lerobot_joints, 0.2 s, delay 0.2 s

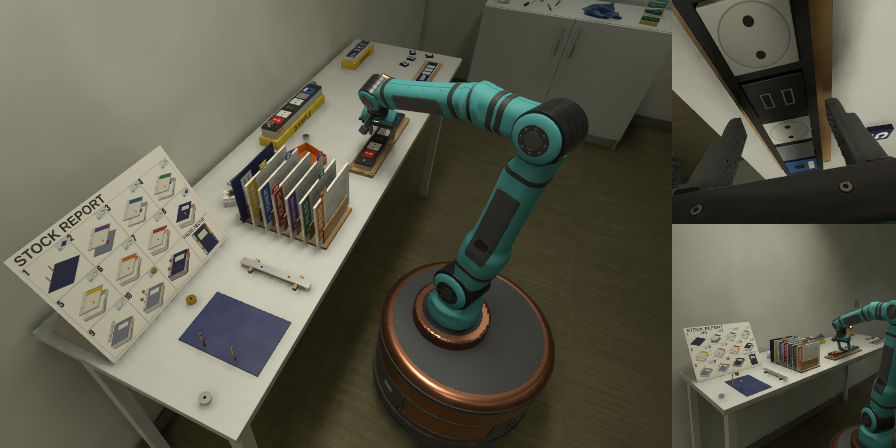R joints 33 -12 120 -27 62 74, 432 -351 50, -5 -44 -90, 99 -11 0, 70. Camera 184 938 873, 22 -68 -70, -95 -31 1
{"j1.pos": 33.4, "j2.pos": -11.9, "j3.pos": 120.2, "j4.pos": -26.8, "j5.pos": 61.8, "j6.pos": 73.7, "grip.pos": 64}

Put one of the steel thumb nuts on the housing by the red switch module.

{"j1.pos": 32.4, "j2.pos": -21.3, "j3.pos": 122.6, "j4.pos": -11.2, "j5.pos": 60.8, "j6.pos": 64.1, "grip.pos": 64}
